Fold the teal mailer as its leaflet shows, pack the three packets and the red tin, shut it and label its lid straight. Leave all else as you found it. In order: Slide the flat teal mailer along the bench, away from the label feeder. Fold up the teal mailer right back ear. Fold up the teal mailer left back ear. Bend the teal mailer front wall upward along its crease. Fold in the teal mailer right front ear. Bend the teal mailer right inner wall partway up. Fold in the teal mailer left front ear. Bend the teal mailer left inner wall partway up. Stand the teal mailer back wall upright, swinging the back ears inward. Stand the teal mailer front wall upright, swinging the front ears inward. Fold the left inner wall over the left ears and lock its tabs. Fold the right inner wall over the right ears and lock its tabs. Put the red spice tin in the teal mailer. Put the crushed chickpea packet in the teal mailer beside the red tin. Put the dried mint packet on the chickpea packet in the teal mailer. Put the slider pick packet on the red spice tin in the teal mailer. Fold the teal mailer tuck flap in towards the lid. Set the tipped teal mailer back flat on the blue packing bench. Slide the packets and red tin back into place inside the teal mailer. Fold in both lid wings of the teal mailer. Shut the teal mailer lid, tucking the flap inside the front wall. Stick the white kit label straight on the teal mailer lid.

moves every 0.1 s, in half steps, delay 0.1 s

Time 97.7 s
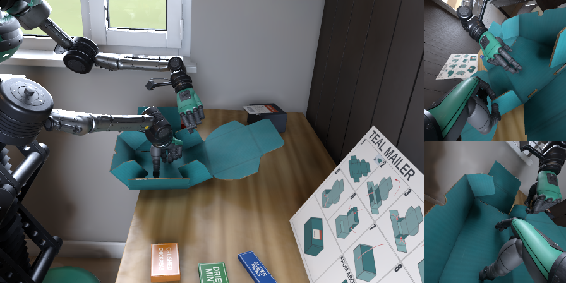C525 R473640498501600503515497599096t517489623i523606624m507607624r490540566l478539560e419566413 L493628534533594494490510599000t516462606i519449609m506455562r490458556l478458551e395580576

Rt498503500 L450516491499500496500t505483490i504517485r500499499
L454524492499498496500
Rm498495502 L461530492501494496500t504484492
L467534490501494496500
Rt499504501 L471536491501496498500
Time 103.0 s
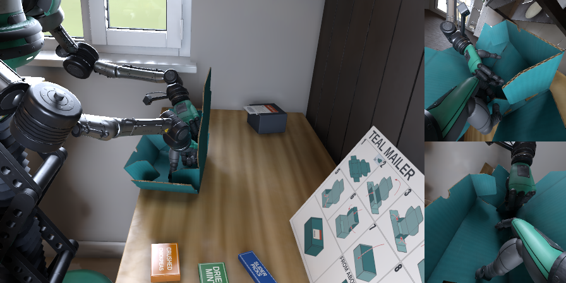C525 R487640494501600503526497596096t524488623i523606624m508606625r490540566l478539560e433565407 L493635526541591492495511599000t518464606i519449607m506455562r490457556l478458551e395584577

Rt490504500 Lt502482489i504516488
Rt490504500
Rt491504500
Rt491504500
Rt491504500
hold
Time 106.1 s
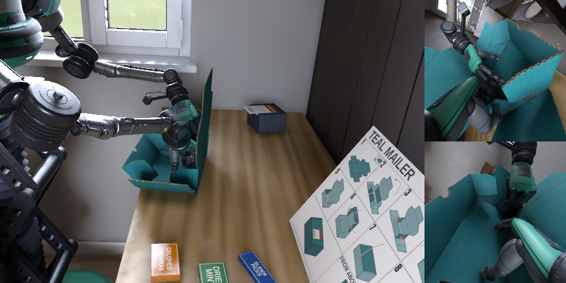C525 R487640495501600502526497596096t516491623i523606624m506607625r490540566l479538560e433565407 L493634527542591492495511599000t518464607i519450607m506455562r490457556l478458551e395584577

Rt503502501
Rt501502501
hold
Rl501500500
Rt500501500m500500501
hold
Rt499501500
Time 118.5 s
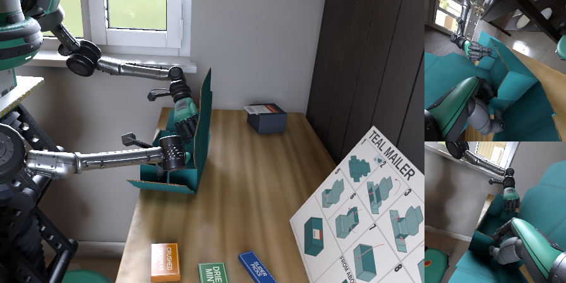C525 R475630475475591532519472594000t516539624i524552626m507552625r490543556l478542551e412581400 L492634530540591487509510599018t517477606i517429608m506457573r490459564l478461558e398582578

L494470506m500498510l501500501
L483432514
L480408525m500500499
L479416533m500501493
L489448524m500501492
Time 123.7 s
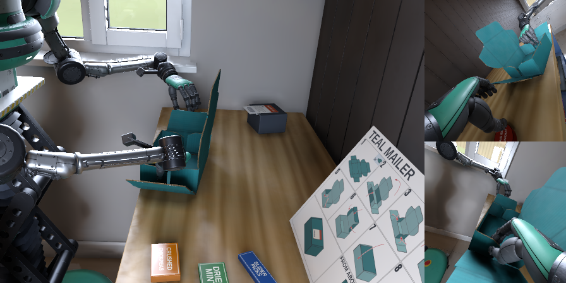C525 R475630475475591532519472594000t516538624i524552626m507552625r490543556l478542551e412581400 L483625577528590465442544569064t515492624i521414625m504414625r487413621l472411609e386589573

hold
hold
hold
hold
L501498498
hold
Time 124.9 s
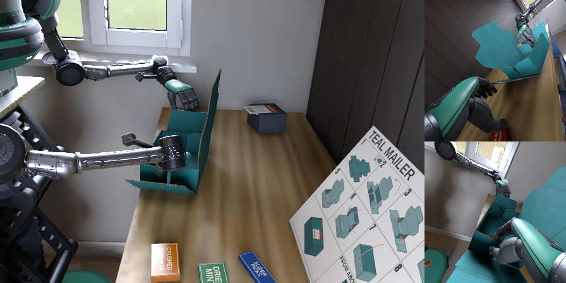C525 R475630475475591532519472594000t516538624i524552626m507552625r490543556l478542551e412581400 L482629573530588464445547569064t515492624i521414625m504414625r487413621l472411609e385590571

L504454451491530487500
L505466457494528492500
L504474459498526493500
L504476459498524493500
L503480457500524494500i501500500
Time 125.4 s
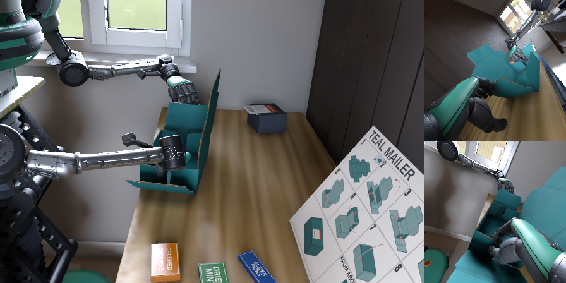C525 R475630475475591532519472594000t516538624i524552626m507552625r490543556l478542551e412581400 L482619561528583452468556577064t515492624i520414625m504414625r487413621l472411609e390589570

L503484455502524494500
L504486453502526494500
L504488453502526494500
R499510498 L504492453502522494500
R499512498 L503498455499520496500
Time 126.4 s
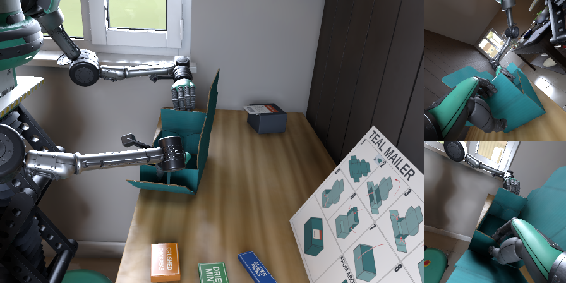C525 R475631475476592532519472594000t516538624i524552626m507552624r490543556l478542551e412581400 L483615538516580443505557582063t515493625i521415625m504414625r487413621l472411609e402587566

L499542468482502503500
L501532475498500501500i500497500
L502522480515500498500
L501516484524500497500
L502518486526498497500
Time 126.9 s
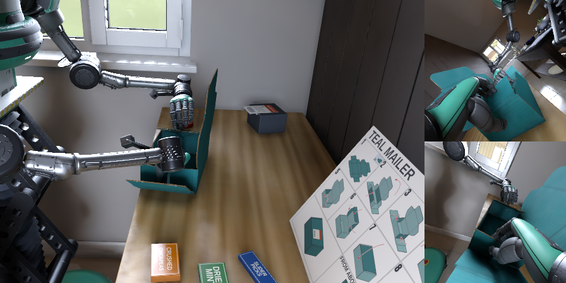C525 R475631475477592532518471594000t516539624i524552626m506552625r490543556l478542550e412581400 L482624529514574434509565575064t515493625i521413625m504414625r487413621l472411609e403588561

L502528486528498498500
L504538487530500497500i501501501
L503530490521500498500
hold
Li501502500
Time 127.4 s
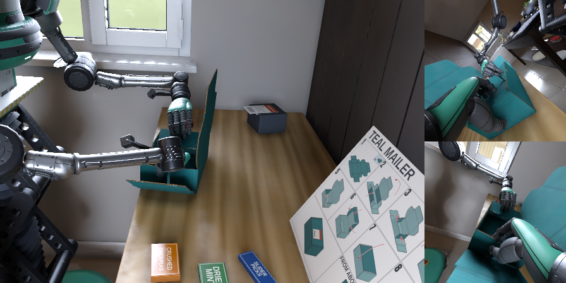C525 R475631475477592532518471594000t517540624i524553626m506553625r490543556l478542550e412581400 L481630526516587453510546588065t515493624i521412626m504414625r487413621l472411609e400590561

Li501503500
L506506500502500501500t500498500i500498500m500503500r500503500l500501500
L508512494508500500500t500495500m500505500r500505500l500504500
L509518490515500500500r500505500
L509520492519500500500t500496500i500498500m500500501r500505500l500504500
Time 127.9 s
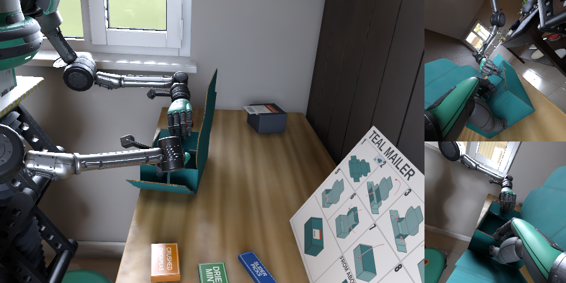C525 R475631476477592532518471594000t517540623i525553626m506553626r490543556l478542550e412581400 L482631526516588455510544589063t515491625i521411626m504415625r487415621l472413610e400590561

L507520496520498498500t500494500i500502500m500501500r500501500l500500499
L506518500520498498500t500493500i500503500r500499500
L506514502519500500500m500503500l500499500
L506512502518502503500i500503500m500504500r500501500l500501500
L506512502515502507500t501496500i500503500m500505500l500502500
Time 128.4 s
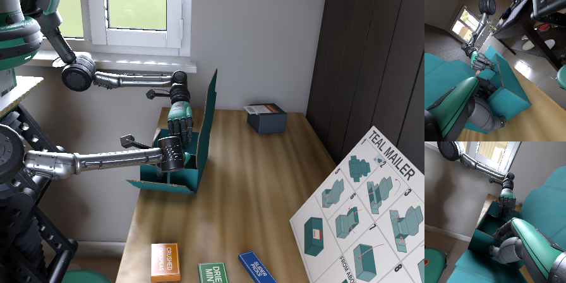C525 R475631476477592532518471594000t517540623i525553626m506553626r490543556l478542550e412581400 L482635526518594471510528596057t515486625i521412626m504416625r487418622l472415609e399590562

L508510502511502512500t501496500i500503500r500503500l500503500
L507508504510502516500t501496499i500503499m500504500r500503500l500503500
L508508507509502517500t500495499m500504500r500503500
L508508507507504517500i500503500m500504500r500503500l500503500
L508506507507504517500t500495499i500503500m500504500r500503500l500503500
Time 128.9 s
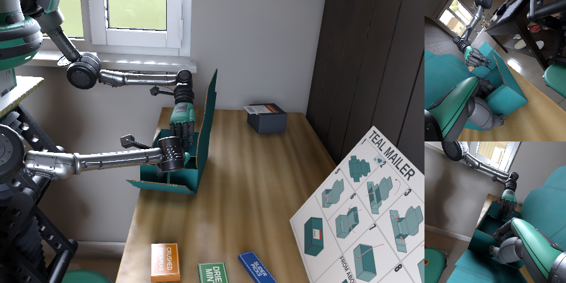C525 R475631476477592532518471594000t517540623i525553626m506553626r490543556l478542550e412581400 L482637527508598480510519598047t515481624i521417625m504421625r487421622l472419609e404588562

L508506507507502517500t500496500i500503500r500503500l500503500
L508506507507502517500t500496500i500503500m500503500r500503500l500503500
L507506504506502514500t500496500i500503500m500504500r500501500
L506504502505502510500t500495499i500504500m500504500r500501500l500502500
Lt500494499i500504500m500505500r500501500l500503500
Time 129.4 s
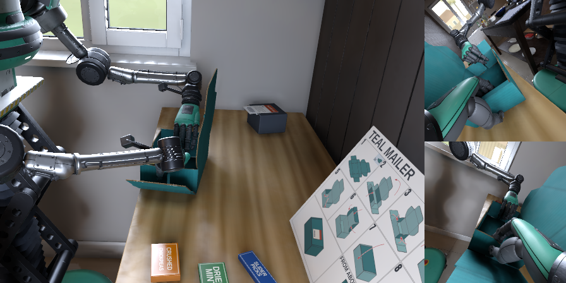C525 R475631475477592532518471594000t517540623i525553626m506553626r490543556l478542550e412581400 L483638528494599486511515598038t515475623i521421625m504424625r487425622l472424609e412584561

Lt500493499i500505500m500505500
R504502499500500500500 Lt501493499i500504500m501506500r500502500l500503500
L504502499t501491498i500505499m501506499l501503500
R504504501 Lt501490498i500505499m500507499r500502500l501503500
Lt500489497i500505499m500506499r500502500l500503500
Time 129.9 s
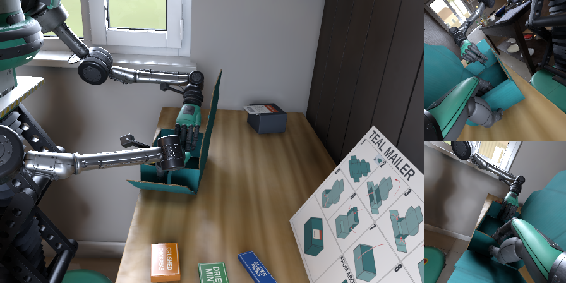C525 R476631476478592532518471594000t516539624i524552626m506553626r490543556l478542550e412582400 L483638529492599487511514599027t516470623i521428625m504429625r488426622l472428609e412584561

Lt500488497i500504499m500506499r500502500
Lt500487497i500505500m500506499r500502500l500503500
Rt501510497i498493498m499494497 Lt501487496i500505499r500502500
Lt501487496i500505499m500506498r500503499l500503500
L501500498499500502500t501486495i500505498m500507498l500503500
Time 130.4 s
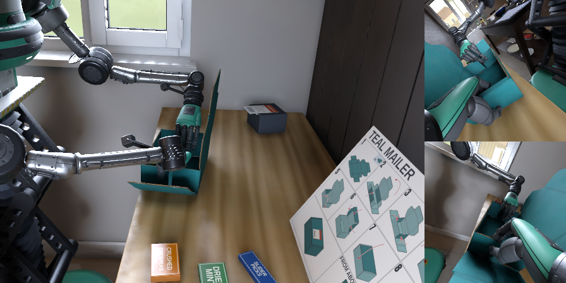C525 R476631476478592532518471594000t516539624i524552626m506554626r490543556l478542551e412581400 L483638529492599488511513599015t516464622i521434624m504434625r488429622l472432609e413583561

L500500500501500509500t501486495i500505499r500502500
L502500501505502510500t501487495i500505499m500505499l500502500
L502500501506502508500t501488495i500505499m501505499r500501500l500502500
L502500501t501487495i500506499m501506499r500503500l500502500
L501500502t501486494i500507498
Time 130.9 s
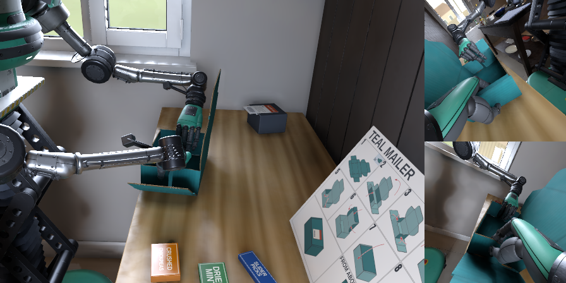C525 R476631476478592532518471594000t515539624i524551626m506554626r490543556l478542551e412581400 L483639530487599490511511599005t516458621i521438623m504438624r488432621l472435609e415582560

Lt501487495m500507498l500502500
Lr500502500
Li499508498m500508497r500502500
Lt501483493i499510497m500509497r500503499l501502500
Lt501480491i499511496m500510496r500503499
L502502507495500503500t502479490i500512496r500503499
L504504514487500509500t502477489i500513495m501511495l501502499
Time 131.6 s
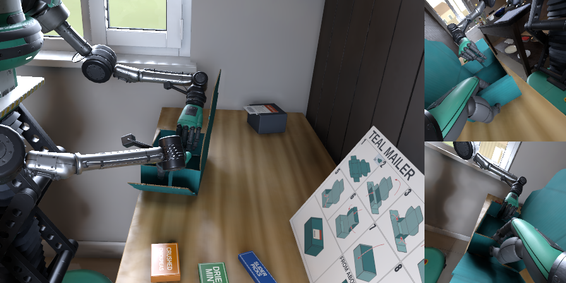C525 R476631475478592532518471594000t515539624i524552626m506553626r490543556l478542551e412581400 L483638530486599491511511599004t516458621i520439624m504439625r488437621l472438609e416582560

L506504514478500510500t502477488i500514495m501512495
L507502512473500506500t502476488
L503502509477498506500r500502500l499501500
L503502505486496504500t502474487m501509496l499501500
hold
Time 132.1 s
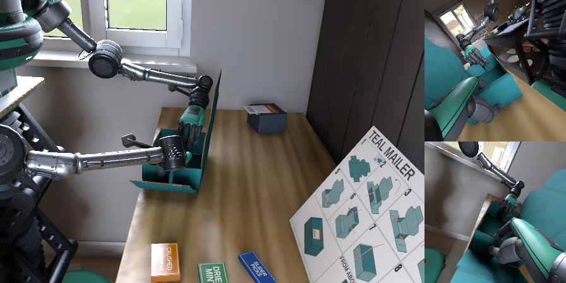C525 R476631475478592532518471594000t516539624i524553626m506552626r490543556l478542551e412581400 L483639532481595477513526596003t516459622i521441624m504442624r488439620l473436609e422577559

hold
L502500501503492503500t501477489i499510496m500507497r500501500l500502500
L500500500514490502500t500481492i499508497m500506497
L499500498521490500500t499485494i499506498m500505498
L497500495523490499500t499488495i500505498l499501500
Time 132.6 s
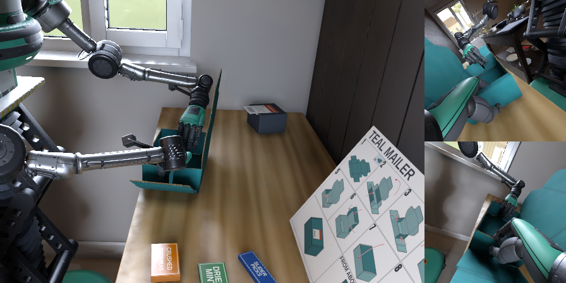C525 R476631476478592532518471594000t516539624i524553626m506552625r490543556l478542551e412581400 L484639532481597482512521597004t516459622i521440624m504441625r487440621l473436609e420578560

L497500495523492499500t500490496
Rt502511496 L497500495523494499500t500491497i500504499r500501500
L497500495516498501500t500492497i500503499m500505498
Li500502499
Lm500505498
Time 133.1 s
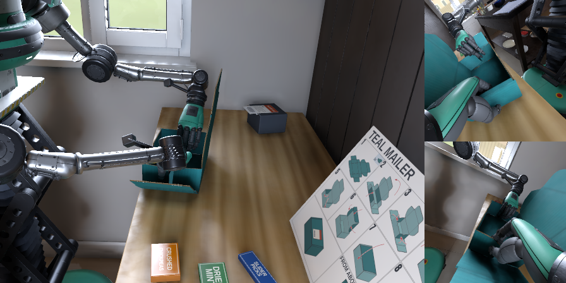C525 R476631476478592532518471594000t516539624i524553626m506552626r490543556l478542551e412581400 L483639532483599501508500600005t515460623i521440624m504440625r487439621l472437609e416581561

Lt500491497
Rt501508497i498494497m500497498 Li500502500
Rt500503499i499498499m500499499
Rt500499500i500501500m500501500
Rt500498500i500502500m500501500
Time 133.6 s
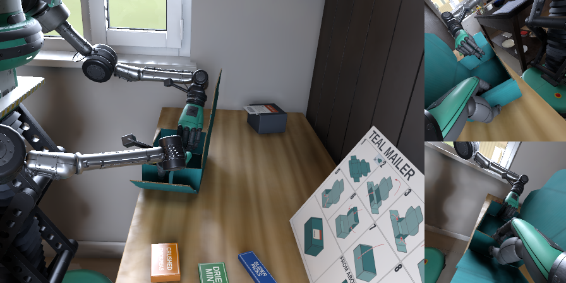C525 R476631476478592532518471594000t516539624i524553626m506553626r490543556l478542551e412581400 L483638532483598501508500600006t515461623i521440624m504440625r487439621l472437609e416581561

Rt500497500i500502500m500501500
Rt500497500i500503500m500502500
Rt500494500i500507500m500507500r500499501l500499501
Rt500489501i499513500m500512500r500499502l500499502
Rt499488501i499513500m500513500r500498506l500499506
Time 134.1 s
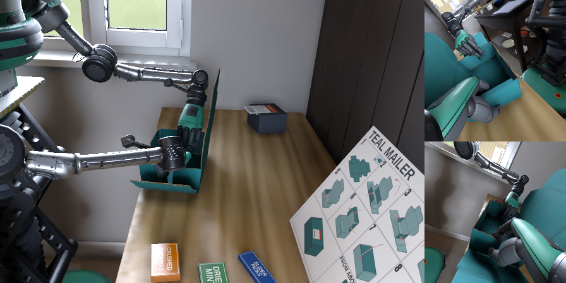C525 R476631476478592532518471594007t516535624i524557626m506556626r490543556l478542551e412581400 L483638532483598501508500600006t515461623i521440624m504440625r487439621l472437609e416581561

Rt499492501r500499504l501498506
Rt499497500i500504499r500498506l501498509
Rm501502500r500499505l501499508
Rr500499503l500500507 Lt501492498
Rr500500502
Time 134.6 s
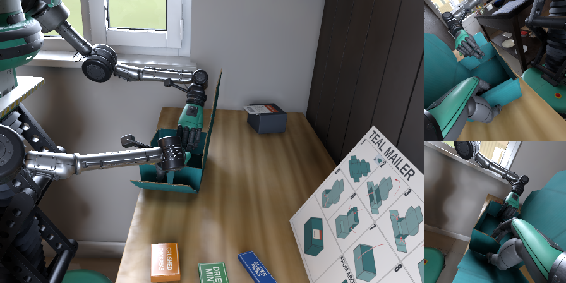C525 R476631476478592533518471594030t515524624i523570625m506569626r490540565l479538561e412582400 L483638532483598501508500600006t515461623i521440624m504440625r487439621l472437609e416581561

Rl500500503
Rl500501501
R501496498 Lt501491497r501502499
R499460498
R498418499l500501499
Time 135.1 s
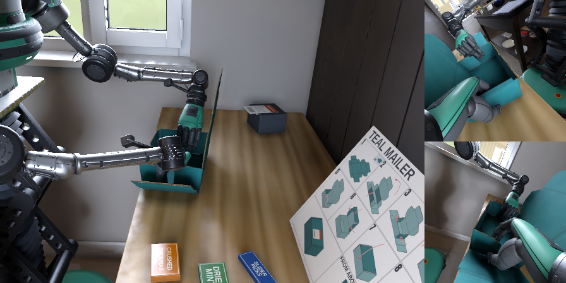C525 R476630476478592532518471594030t515524624i523570625m507570626r490540566l479539564e412582400 L483638532483598501508500600005t515461623i521440624m504440625r488440621l472437609e416581561

R498394499l500500498 Lr500501500
R497394503499502502500l500500497
R490408520502512501500
R484428537504522501500
R478460552506532502500l500500499
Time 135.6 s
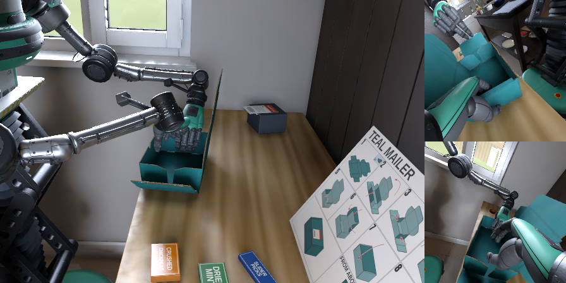C525 R474605478479592534523471593030t515524624i523570625m507570626r490540566l478540561e412577393 L483638532483598501508500600005t516461623i521440624m504440625r488440621l472437609e416581561

R476482558506536500500
R475494561506538500500
R475496561504538499500l501499499
R474498563504538499500
R476496558506534500500
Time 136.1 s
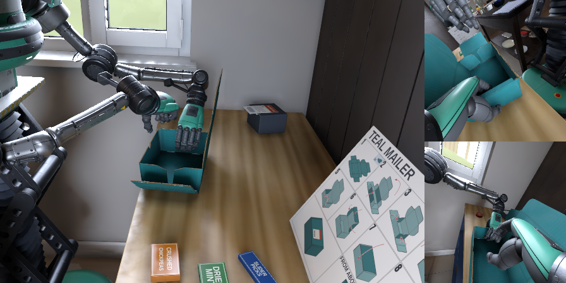C525 R469601493492590542552468579030t515524624i523570625m507570626r490540566l479539560e405581393 L483638532483598501508500600005t516461623i521440624m504440625r488440621l472437609e416581561

R484496537504522499500
hold
hold
hold
hold
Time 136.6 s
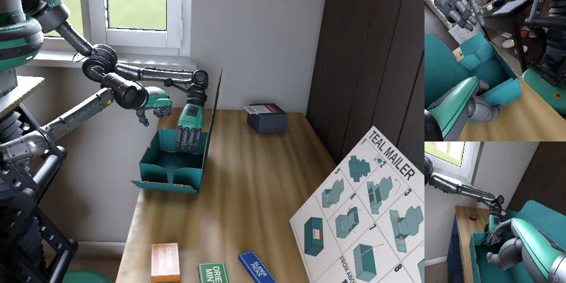C525 R466601500498589545561466571030t515524624i523570625m507570626r490540566l479539560e401586397 L483638532483598501508500600005t516461623i521440624m504440625r488440621l472437609e416581561

Rt501500500
Rt515506500i501511501m500505501r500500501
Rt539524493i503535497m500525504r500500517l500499504
Rt550544478i503558484m499557496r497527548l496507529
Rt538558462i502556477m498571480r492578547l488541544
Rt504560455i500539476m498552478r493598517l477575526
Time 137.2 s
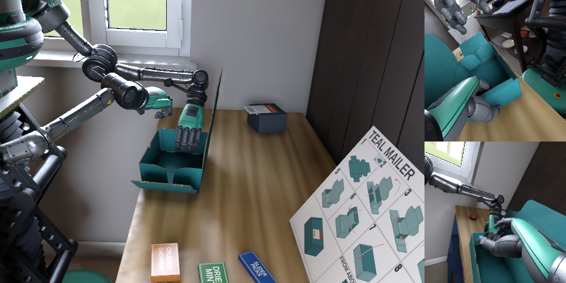C525 R466601500498589545561466571040t552544619i526603623m507596630r490540586l481538568e401585397 L483638532483598501508500600005t516461623i521440624m504440625r488440621l472437609e416581561

Rt490540468r496576488l482572501
Rt489519485i500503497m499510491l495547483
Rt496504498i499479514m499496503r500511491l500516488
Rt500490510i497429516m500450520r501479513l502498502
Rt493478520i495406481m501402500r505423513l507456516
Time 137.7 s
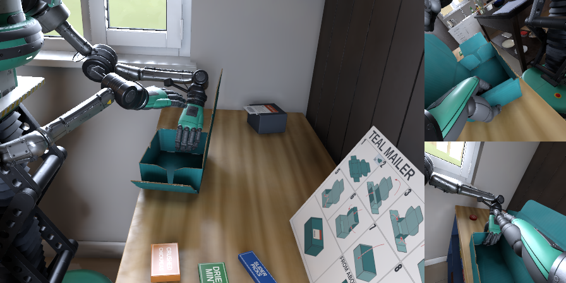C525 R466601500498589545561466571020t559601576i526628610m504646610r483640602l459620589e401585397 L483638532483598501508500600005t516461623i521440624m504440625r488440621l472437609e416581561

Rt481469522i495426450m501403458r507399475l516422495
Rt478476514i498469448m500441442r506425442l516427463
Rt483486507l517462453
Rt492495501l507495470
Rt498495503m500500493r500500497l501500492
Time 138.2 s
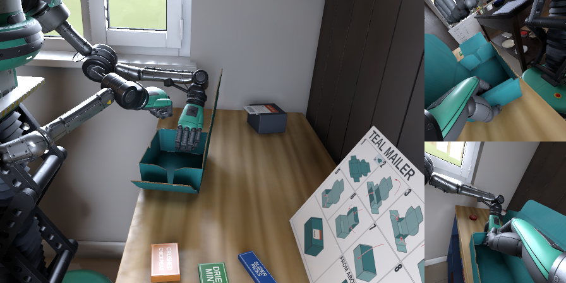C525 R466601500498589545561466571000t537571600i521542565m505540572r490537566l478537566e401585397 L483638532483598501508500600005t516461623i521440624m504440625r488440621l472437609e416581561

R500504506502502501500t499496502m500501495r500500498l500500496
R498520541506504500500m500501496l500500498
R494536580513508498500l500500498
R492544600516510496500l500500498
R489546603518512497500t499500499
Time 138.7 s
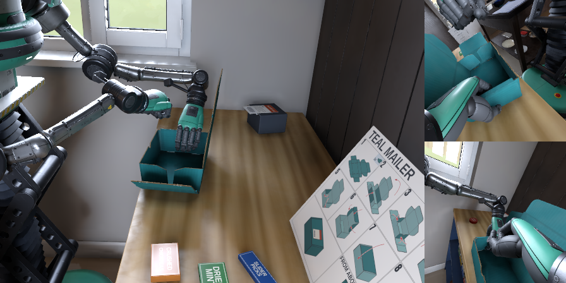C525 R466606510500586551564461566000t535566602i521542564m505540564r490538559l478537556e400589403 L483638532483598501508500600005t516461623i521440624m504440625r488440621l472437609e416581561

R489548603518512497500
R494550601516510496500
R506560590511508497500
R517566574507506498500
R516548545
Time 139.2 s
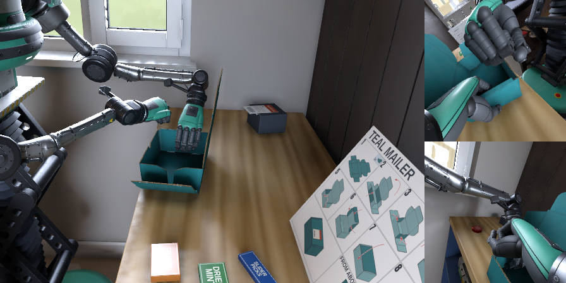C525 R465619536506579561568452556000t535565602i521542564m505540564r490538559l478537554e395595424 L483638532483598501508500600005t516461623i521440624m504440625r488440621l472437609e416581561

hold
hold
R501500498
R500502500 Lt500491497m501504500r500502499
R498510501500498500500
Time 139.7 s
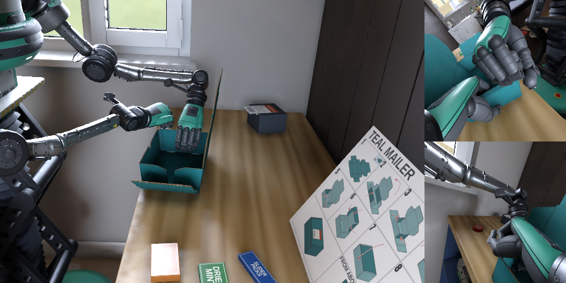C525 R467623540507579561568451555000t535565602i521542564m505540564r490538559l478537554e396595429 L483638532483598501508500600005t516460623i521440624m504440625r488440621l472437609e416581561

R496518501
R496524499
R498520499 Lm500505498
R500520500
R500522500
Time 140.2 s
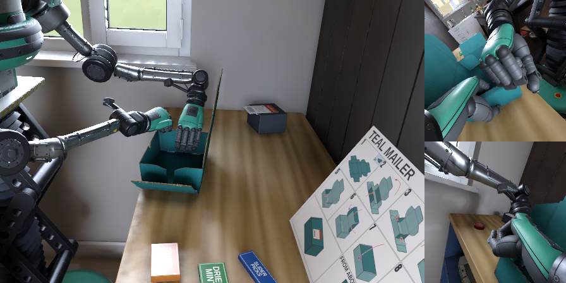C525 R466627540507579562567451555000t535565602i521542564m505540564r490538558l478537554e397595429 L483638532483598501508500600005t516460623i521440624m504440626r488440621l472437609e416581561

R500528500
R498532499
R498536499
R498538499
Rr500499502
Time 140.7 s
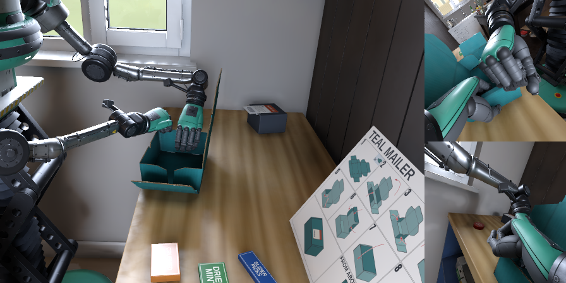C525 R466628540510579561566449555000t535565602i521542564m505540564r490538557l478537554e397595429 L483638532483599501508500600006t515461623i521440624m504440626r488440621l472437609e416581560

R498538499501498509500
hold
Rr500498503
hold
Rr500498504
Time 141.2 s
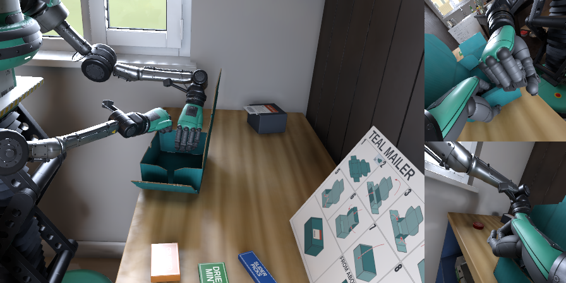C525 R467628540510579561566449555000t535565602i521542564m505540564r490538557l478537554e397595429 L483638532483599501508500600006t515461623i521440624m504440626r488440621l472437609e416581560

Lt502490497m500506498
hold
Lt503490497
Lm501506497
R496526499r500500504
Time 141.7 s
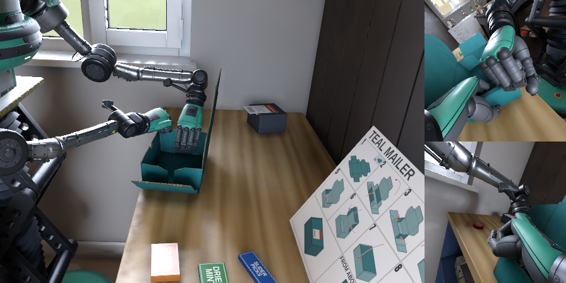C525 R467628540510579561566449555000t535565602i521542564m505540564r490537558l478537554e397595430 L483638532483599501508500600006t515461624i521440624m504440626r488440621l472437609e416581560

R498488493499496510500
R500450479498494508500 Lm500506497
R505428449494490500500r501500500
R507438414485486493500r500500498
R510450399480484492500
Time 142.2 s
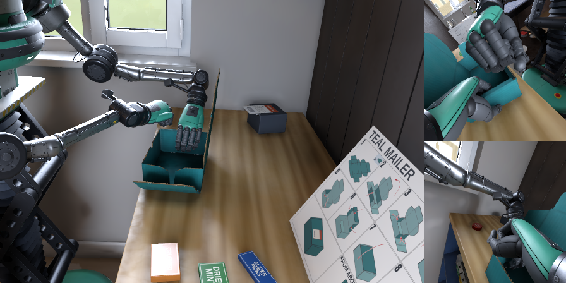C525 R467620535507581558565453559000t535565602i521542564m505540564r490537561l478537554e397595424 L483639532482598501508501600005t516460624i521440624m504440626r488440621l472437609e416581561

R511456397478482491500
R510458399476484490500r500501499
R510460399476484490500r500501499
R510458399476484490500
R511458397476484490500
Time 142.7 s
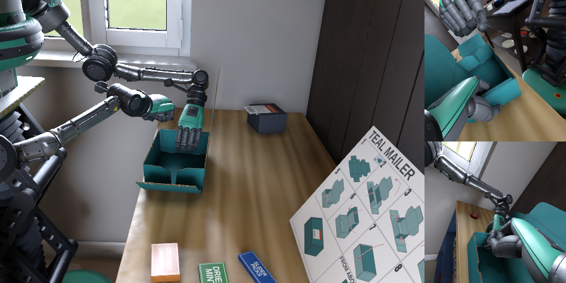C525 R469609508508591541552461576000t535565602i521542564m505540564r490538559l478537554e405585401 L483639532482598501508500600005t516460624i521439624m504440626r488440621l472437609e416581561

R511458397476484489500
R510462407478484491500
R505476443
R503490478494496498500 Lt501491497m500507497r500501500
hold
